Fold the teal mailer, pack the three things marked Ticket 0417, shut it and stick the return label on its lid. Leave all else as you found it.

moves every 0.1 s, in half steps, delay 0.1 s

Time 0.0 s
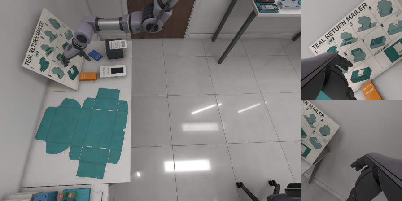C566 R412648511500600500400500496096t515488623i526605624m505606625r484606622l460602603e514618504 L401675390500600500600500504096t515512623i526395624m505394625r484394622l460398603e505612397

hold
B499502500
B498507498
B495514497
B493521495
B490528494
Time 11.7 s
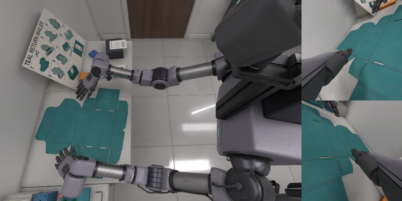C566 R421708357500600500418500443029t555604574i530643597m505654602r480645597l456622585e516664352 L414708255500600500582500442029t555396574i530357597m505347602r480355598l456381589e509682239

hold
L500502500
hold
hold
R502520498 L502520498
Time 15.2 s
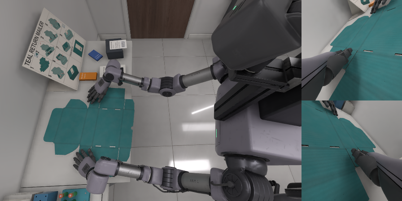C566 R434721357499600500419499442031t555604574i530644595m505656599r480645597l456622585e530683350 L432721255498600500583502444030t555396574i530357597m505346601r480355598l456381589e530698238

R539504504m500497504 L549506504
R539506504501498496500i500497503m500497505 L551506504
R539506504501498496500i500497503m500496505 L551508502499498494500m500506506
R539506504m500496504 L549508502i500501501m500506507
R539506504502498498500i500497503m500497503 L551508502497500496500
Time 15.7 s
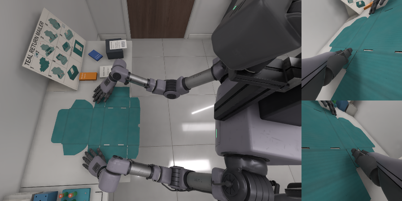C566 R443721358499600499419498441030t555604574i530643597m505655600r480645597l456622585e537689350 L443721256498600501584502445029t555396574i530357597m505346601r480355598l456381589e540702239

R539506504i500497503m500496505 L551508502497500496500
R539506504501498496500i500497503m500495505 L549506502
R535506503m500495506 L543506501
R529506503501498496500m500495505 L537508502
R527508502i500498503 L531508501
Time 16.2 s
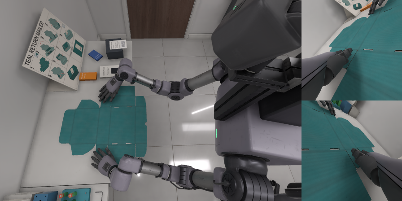C566 R451721359498600499420498440029t555604574i530642598m505654601r480645597l456622585e544693350 L454721256498600501584502446029t555396574i530357597m505346602r480355598l456381589e549705240

R523508502m500495505 L529506501497500494500m500507507
R516506501
R511502502i500499502 L510502500
R500492502m500495506 L500492498
R490476502i500500501 L492478499
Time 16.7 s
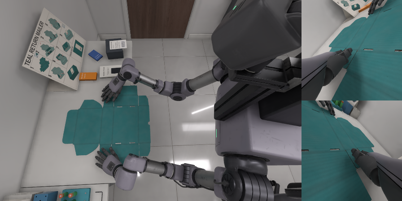C566 R454721359499600499420498440028t555604574i530642599m505653602r480645597l456622585e545694351 L458720257499600500584501446029t555396574i530357598m505347602r480355598l456381589e551705241

R488456500i500501499 L488456498i500500499m500505506
R488442500i500501498m500501499 L488442500i500499499m500501502
R494458499i500501498m500504496 L494458499500500500500m500496496
Rm500504495 L498486500m500495494l499497497
R504500499
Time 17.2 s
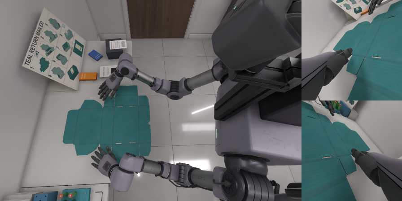C566 R452711359500600500420500440028t555604574i530642598m505652604r480645597l456622586e540691351 L456711256500600500584500446028t555396574i530357597m505350606r480355598l456381589e544703242

hold
R498500500 Lm500499499l500498497
Ll500499499
R500502500
R498502500 L500500502l500501501
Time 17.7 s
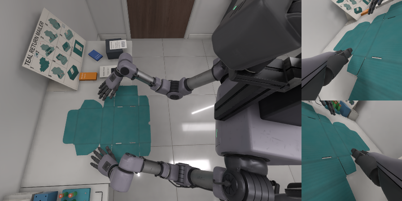C566 R452711359500600500420500440029t555604574i530643597m505653602r480645597l456622586e540691351 L456711256500600500584500446029t555396574i530357597m505347602r480355598l455377584e544703242

Ll500500499
Ll500500499
Ll500500499
Ll500500501
R518506487497496505500 L492502491500506500500
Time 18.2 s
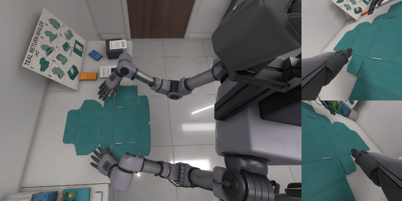C566 R452711359500600500420500440029t555604574i530643597m505653602r480645597l456622586e540691351 L456711257500600500584500446029t555396574i530357597m505347602r480355598l456378584e544703242

R547516462488492514500 L478504477502520502500
R569526438483490519500 L468504463502528502500l500500499
R576528429481488519500 L467504459502530502500
R576526431479488520500 L461504462505532503500
R571524436479488520500 L460506468505532503500l500499499
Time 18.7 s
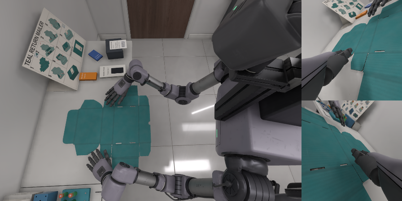C566 R466716346487598488427482434029t555604574i530643597m505653602r480645597l456622586e561702344 L449712249499600501571501430029t555396574i530357597m505347602r480355598l456379587e535699223

R567528437481488519500 L458504468505530503500
R564532435481488519500 L458504468505530503500l500498498
R550540447484492515500 L456504467505532503500l500498498
R528548471491496508500 L454506469502532502500
R507544493 L453510473502530502500
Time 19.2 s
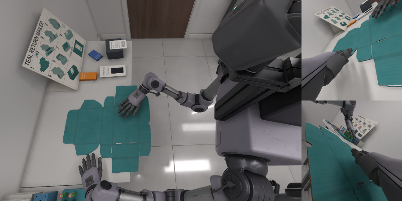C566 R481724330473592471437461433029t555604574i530643597m505653602r480645597l456622586e581706336 L438713241498600505547506412029t555396574i530357597m505347602r480355598l456377585e523690213

R498532502 L450514478505530503500
R498524502 L462522480503524504500
R500520500 L482528489500514502500
R502516500m500499502r500499501 L495528497
R504512501m500499502l501498502 L500516500
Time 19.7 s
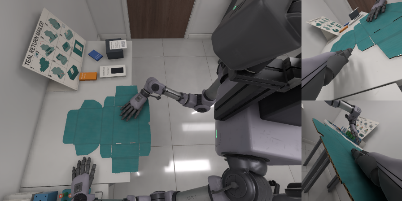C566 R481731330472591470438459433031t555604574i530645595m505655599r480646596l456623585e583706338 L429719236498600508528508404029t555396574i530357597m505347602r480355598l456377585e513683215

Rt499500500m500498503
Ri500498503r500497503l500499501
Rt501500500i500497503r500497503l500500499
Rt502500500i500497504r500497504
Rm500497503
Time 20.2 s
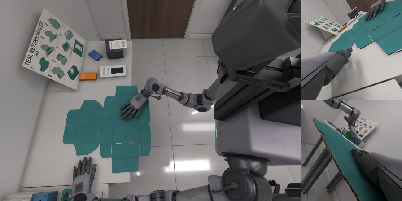C566 R481731330472591469438458433031t555604574i531645595m505656599r480646596l456622584e583707338 L429720236498600508528508404029t555396574i530357597m505347602r480355598l456377585e513683215

Rt500500501i499496505m500497504r500496504l500499501
Rt501499501i500497504m500496505r500497504 L504500499
Rr500496504l500500501
Rt501500500i499496505m500495505r500496505l500501500
Ri499495506l500500501
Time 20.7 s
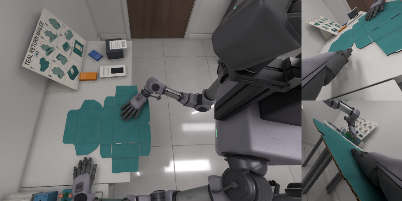C566 R481731330471591469438458434031t556603575i530644596m505655601r480646597l456623585e583707338 L429719236498600508528508404029t555396574i530357597m505347602r480355598l456377585e514683214

R502510500504500497500i499494506
R502512500504500501500t499501500i499494506m500495505l500500499
R500514502503500508500r500496504
R498516502504500512500t499500500i500496503
R496516503505500515500t501500500m500496504l500501498 L501502504
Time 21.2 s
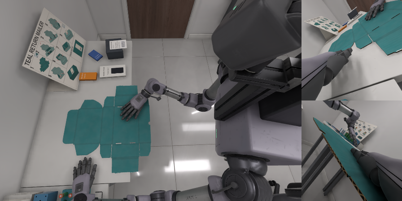C566 R479731330465588469442453434028t556604574i530643597m505652603r480643600l456621587e585707339 L429719236498600508528508404029t555396574i530357597m505347602r480355598l456377585e514683214

R496518501503500520500t499500500m500497503r500499501 L499502516500504500500
R496518501503502520500t501500500i499496504m500498503r500499500 L495504531500506500500
R496518503503502518500l500502498 L494504539500506500500
R496516503502502514500r500499500 L494504539500506500500
R498514502503502508500i500497504m500497503l500502497 L494504539500508500500
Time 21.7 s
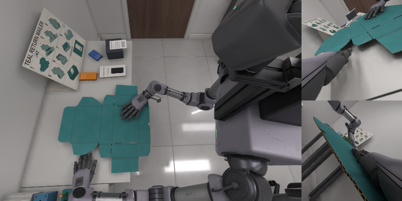C566 R477732330449580468451443434028t555604574i530643597m505653602r480643598l456622586e589707341 L428720244498600508524508403029t555396574i530357597m505347602r480355598l456377585e511683221

R500514502504500501500r500500501 L492504540500508500500
R502512502504500497500m500497503r500501500l500501498 L492504540500508500500
R504512501503500493500r500500501l500502498 L492502538500506500500
R506510501504500487500t502499501r500499501l500501498 L496502523500504500500
R508508501505500481500l500501498
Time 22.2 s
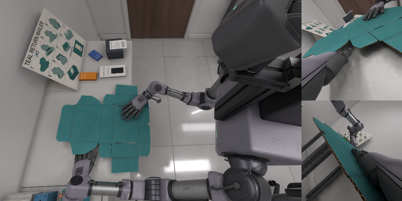C566 R477732330451581468450444434029t555604574i530644596m505654601r480645597l456622586e589707341 L426721253499600508518508402029t555396574i530357597m505347602r480355598l456377585e507681228

R510508500506500477500t502498501r500498502l500500499 Lm500499499
R511506502506500475500t501499500
R511506502504500473500t502499500i499496505
R510508500504500475500t501500500
R511508502506500477500m500495505l500499501
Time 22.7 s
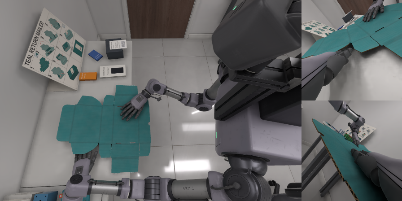C566 R480731330466589469441454434031t557603575i530644596m505655600r480646596l456622585e585707339 L426721253499600508518508402029t555396574i530358598m505346602r480355598l456377585e507681228

R511508502506500475500i499495506m500495506
R510510500504500475500r500496504 Li500499498
R510512500505498479500t499501499m500494507r501496505
R508514501505498483500i499496505 Li500498497
Rm500493508l500499502 Li500498498
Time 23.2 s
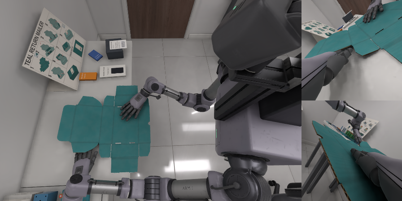C566 R481730330477592469436462434030t556604574i530644596m505655600r480647595l456622584e581706338 L425721253499600508518508402029t555396574i530358598m505346602r480355598l456377585e507681229

Rr501495506 L502498500
Ri499495505m500492508r501494507 Li500498498
Rm500493508
Ri499496504m500492508r501494507 L497498507506500509500
Ri499495505m500492509r501494507l500499501 L490498516512500522500i500498498
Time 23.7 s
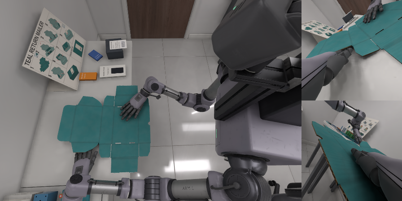C566 R481730330477592469436461434030t556604574i530643597m505655600r480646596l456623585e582706338 L425721253496600509518510402029t555396574i530357597m505346602r480355598l456377585e508681228

Rr501493507 L487498522517502530500
Rm500491509 L486496525518502534500i500498497
Rr501493507l500499502 L486494525518500534500i500498497
Rr501493508 L486494527520500533500
Rl500499501 L490492526518502534500
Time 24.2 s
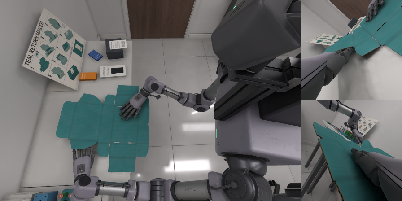C566 R481730330477592468435461435029t556604574i530643598m505654601r480645597l456623585e582706338 L419720260468592524512529405029t555396574i530358599m505347602r480355598l456377585e515687225

Rm500492509l501497503 L492488526516500534500i500497495
L500480524512498535500i500496495
Ri499497503l500499501 L512468524507494533500
L519464531503496520500i500497497
L521470541502502500500i500497496
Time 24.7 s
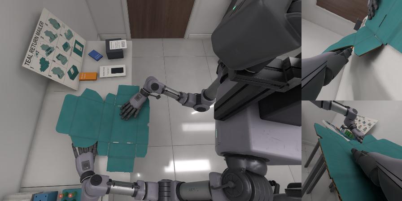C566 R481730330476592468435461435029t556604574i530642598m505654602r480645597l456622585e582706338 L419713267444578530505539408030t555396574i530356596m505346602r480355598l456377585e524693225

L519474542499506482500
Rm500492508 L520476535496510472500i500498497
Rr501492508 L520478521491510467500i500501502
L519482507488510465500i500502503
Rm500491509 L520484497486508466500i500502503
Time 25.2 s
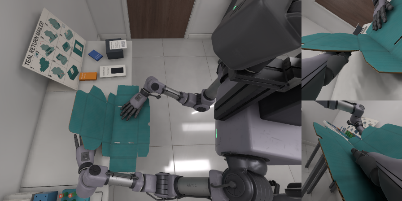C566 R481730330476592468436461434029t556604574i530642598m505654602r480645597l456622585e582706338 L423707274465589529506533406030t554396574i530355595m505346602r480355598l456377585e517689232

Ri499497504 L521482495486508464500
L527480494486510466500i500501501
Ri500498503 L535480492486510466500
L550484494490506473500
Ri500498502 L564488498493504483500t503501500
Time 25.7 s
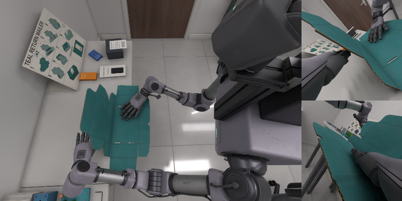C566 R481730330476592468436461434029t556604574i530643598m505653602r480645597l456622585e582706338 L432703272495598519507520402029t553395574i530357597m505346602r480355598l456377585e510684235

L573502498
Rm500492508 L571518499497502496500t504501500
L562536498
Ri500498502 L551546500t506502499
L535546501
